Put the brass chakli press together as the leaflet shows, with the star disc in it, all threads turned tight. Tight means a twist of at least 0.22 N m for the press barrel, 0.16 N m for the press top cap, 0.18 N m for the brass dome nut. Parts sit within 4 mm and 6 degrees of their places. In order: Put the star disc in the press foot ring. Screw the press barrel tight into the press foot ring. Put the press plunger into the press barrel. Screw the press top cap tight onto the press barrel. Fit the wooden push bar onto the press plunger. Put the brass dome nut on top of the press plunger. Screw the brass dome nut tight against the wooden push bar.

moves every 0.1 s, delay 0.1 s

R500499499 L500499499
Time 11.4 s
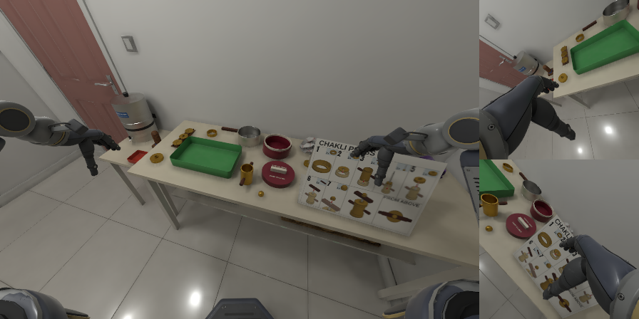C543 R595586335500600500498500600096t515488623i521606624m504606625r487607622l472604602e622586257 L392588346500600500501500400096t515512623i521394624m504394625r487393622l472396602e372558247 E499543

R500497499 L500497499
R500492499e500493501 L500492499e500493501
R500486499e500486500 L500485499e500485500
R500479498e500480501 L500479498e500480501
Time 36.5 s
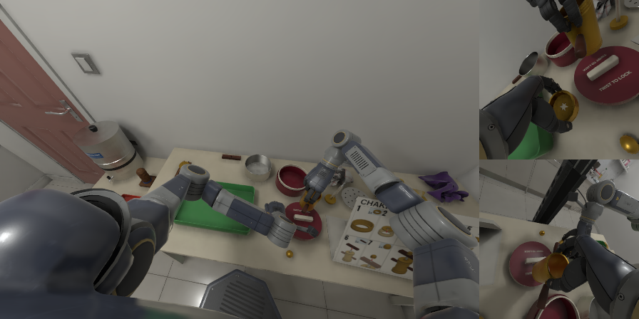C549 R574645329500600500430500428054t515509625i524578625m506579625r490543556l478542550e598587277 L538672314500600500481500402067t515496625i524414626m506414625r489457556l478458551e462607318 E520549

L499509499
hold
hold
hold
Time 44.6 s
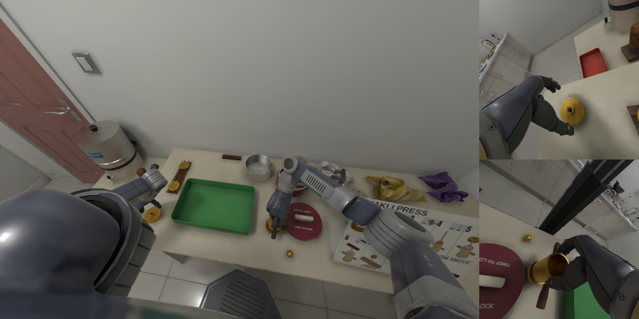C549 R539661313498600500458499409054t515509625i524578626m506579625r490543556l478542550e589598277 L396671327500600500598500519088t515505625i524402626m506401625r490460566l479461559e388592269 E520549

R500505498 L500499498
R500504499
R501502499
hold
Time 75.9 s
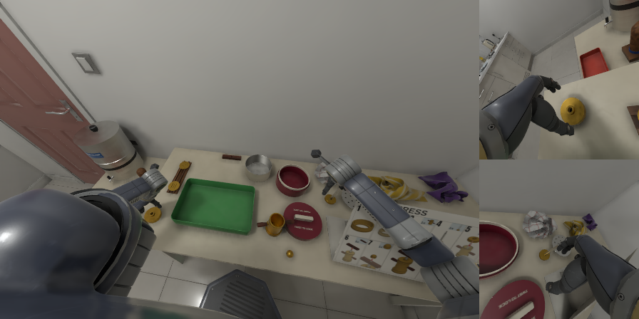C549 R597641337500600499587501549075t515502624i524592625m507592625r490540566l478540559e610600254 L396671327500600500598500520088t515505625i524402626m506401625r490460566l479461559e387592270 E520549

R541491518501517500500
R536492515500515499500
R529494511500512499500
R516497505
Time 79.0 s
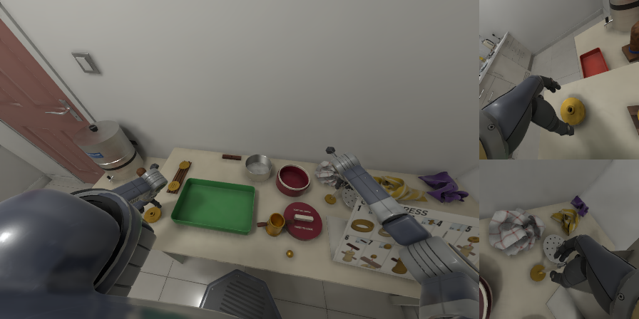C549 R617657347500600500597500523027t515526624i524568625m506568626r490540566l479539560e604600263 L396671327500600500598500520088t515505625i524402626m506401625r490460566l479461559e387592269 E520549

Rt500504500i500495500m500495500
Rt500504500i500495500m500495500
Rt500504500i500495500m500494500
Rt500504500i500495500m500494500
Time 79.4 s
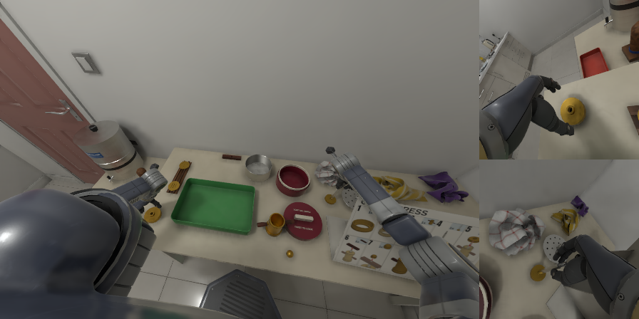C549 R617658347500600500597500523016t515531624i524562625m506562626r490540566l479539560e603600263 L396671327500600500598500520088t515505625i524402626m506401625r490460566l479461559e387592269 E520549

Rt500504500i500495500m500494500
Rt499500500i500495500m500494500
Rt500499500i500495500m500494500
Ri500495500m500499499
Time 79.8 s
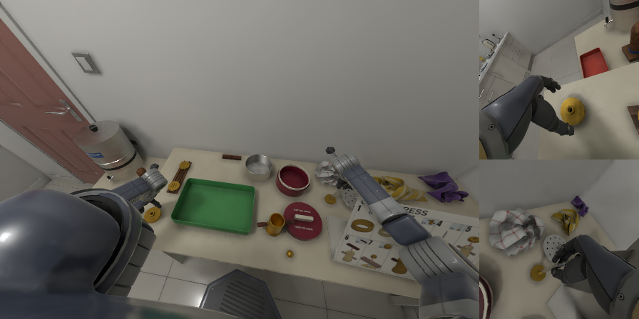C549 R617657347500600500597500523008t515532625i524555626m506555626r490540566l479539560e604600263 L396671327500600500598500520088t515505625i524402626m506401625r490460566l479461559e387592269 E520549

Rt500506499i499499500m500498499
Rt500509498i499499499m500498498r500500498l500501498
Rt500507498i499501499r500500497l501500497
Ri500499499m500496498r500500497l501500497
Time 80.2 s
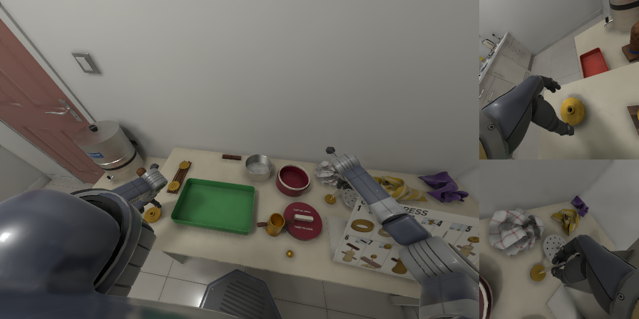C549 R617657347500600500597500523005t516534624i523553625m506555626r490540565l479539559e604600263 L396671327500600500598500520088t515505625i524402626m506401625r490460566l479461559e387592269 E520549

Rt500506498i500498499m500494498r500500497l500500498
Rt500507498i500497499r500500497l500500498
Rt500508498r500500497l500501498
R501491499500499500500l501501498
R501477499500498500500r500501498l501501498
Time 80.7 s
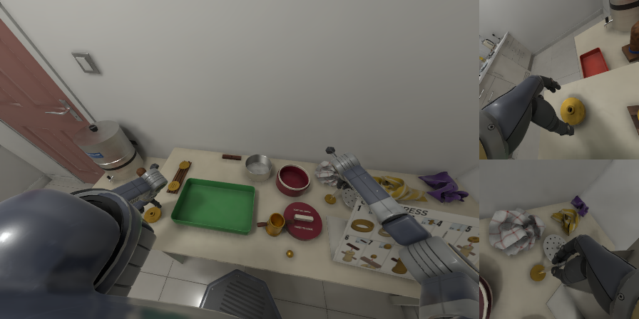C549 R617658347500600500597500523004t516534624i524552624m506554626r490540561l479539555e604600263 L396671327500600500598500520088t515505625i524402626m506401625r490460566l479461559e387592269 E520549

R498463498500495500500t500509498m499494497r500501498l500501498e511486498
R493451495500493500500t500510497m499493496r500501498e514483496
R484449491500490500500i499497499r500501498l500501498e514486493
R472457486500486500500e512491491
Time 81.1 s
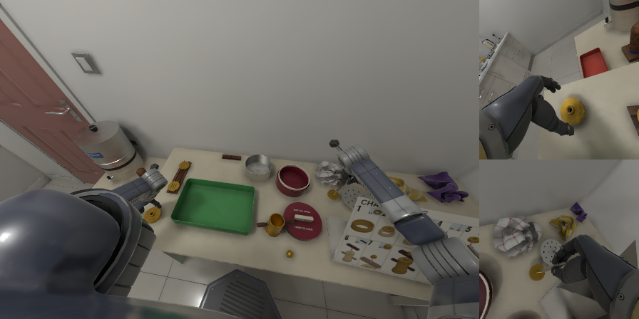C549 R616643346500600500596500530003t516535624i524552624m506554626r490541558l479541553e608595261 L396671327500600500598500520088t515505625i524402626m506401625r490460566l479461559e387592269 E520549

R462468481500483500500r499501499e509496489
R455480478500482500500t499510497r499501499e505502489
R451490477499482501500e502505491
R450494477499482501500e500506494
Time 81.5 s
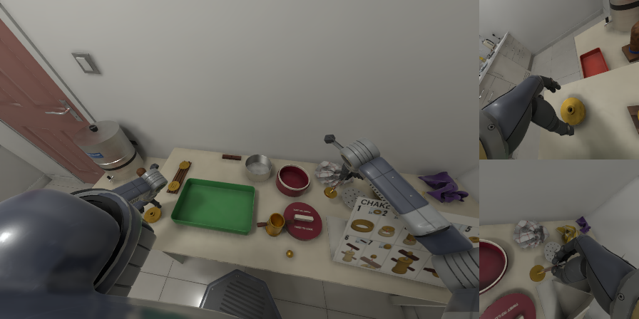C549 R600629339501600500586499551003t516535624i523552624m506554626r490542557l478542551e612593256 L396671327500600500598500520088t515505625i524402626m506401625r490460566l479461559e387592269 E520549

R450494476500482500500e499505497
R450494476500482500500e498504499
R450495476499482501500e496503503
R449495476499482501500e495503507
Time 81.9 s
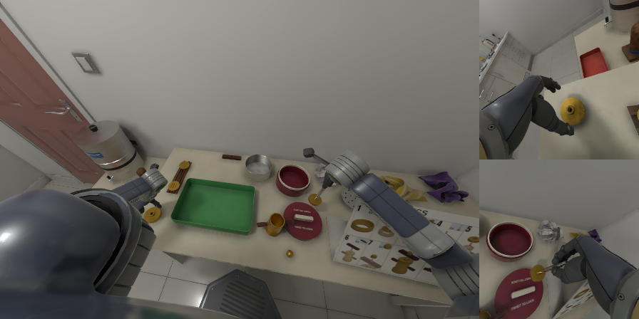C549 R578626330501600500568499573003t516535624i523552624m506554626r490542556l478542551e612596254 L396671327500600500598500520088t515505625i524402626m506401625r490460566l479461559e387592269 E520549

R450494476500482501500e493502510
R450494477500482501500e491501514
R451495477500482500500e489501517
R451496476500482500500e486501519
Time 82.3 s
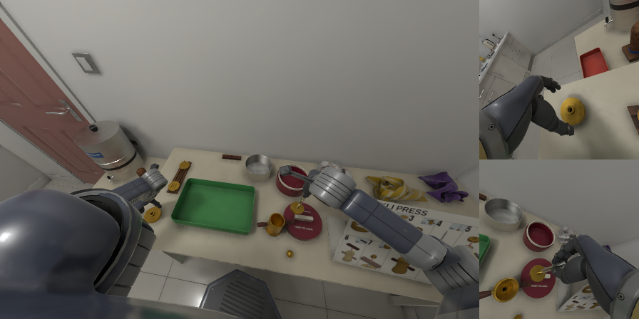C549 R556624320500600500546500589003t516535624i523552624m506554626r490542556l478542551e609597258 L396671327500600500598500520088t515505625i524402626m506401625r490460566l479461559e387592270 E520549

R460503480499485500500e488503514
R476514488499490501500e494506502
R490515494500494501500
R498507497
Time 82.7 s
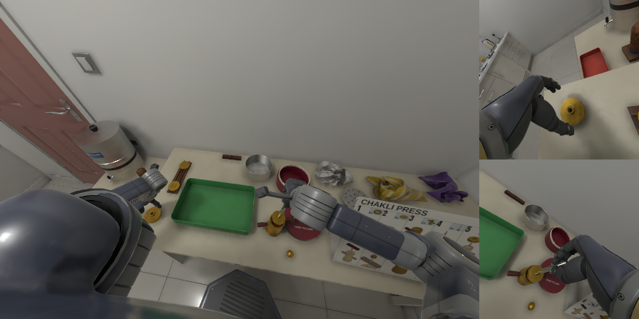C549 R539627312500600500525500597003t516535624i523552624m506554626r490542556l478542551e604598264 L396671327500600500598500520088t515505625i524402626m506401625r490460566l479461559e388592270 E520549

R501501498
Rt499510497i500498499m500492496r500501499
hold
R500499498502500499500
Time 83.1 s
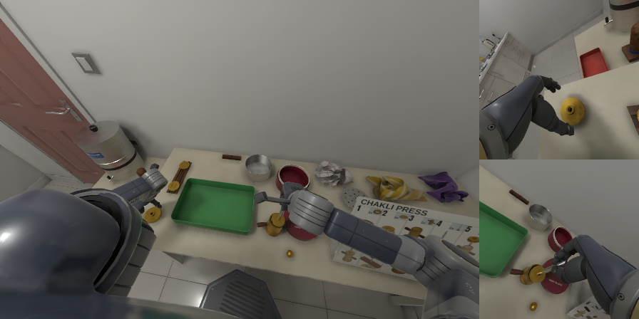C549 R538629312500600500523500597003t516535624i523552624m506554626r490542556l478542551e604599262 L396671327500600500598500520088t515505625i524402626m506401625r490460566l479461559e387592270 E520549

R500501497505500499500
R500502496508500498500
R500501495509500498500
R499501495509500498500
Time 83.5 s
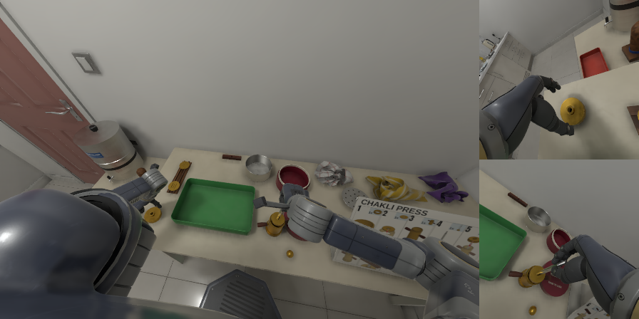C549 R538630311502600507523493597003t516535624i524552624m507554626r490543556l478542551e605600261 L396671327500600500598500520088t515505625i524402626m506401625r490460566l479461559e388592269 E520549

R498502495509500498500
R499501496506500499500
R500500497503500500500
Ri499499500
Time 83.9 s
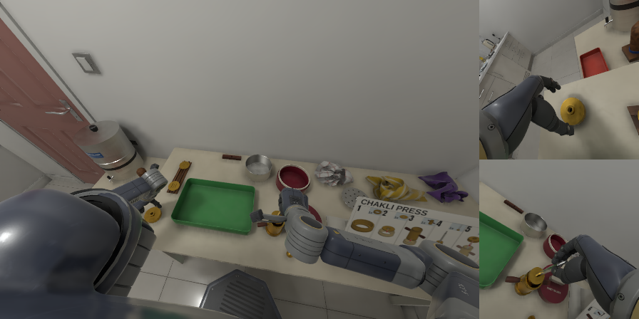C549 R538631310505598518523481596003t516535624i524552624m507554626r490543556l478542551e605601260 L396671327500600500598500520088t515505625i524402626m506401625r490460566l479461559e388592270 E520549

hold
hold
R501499497
R501498496
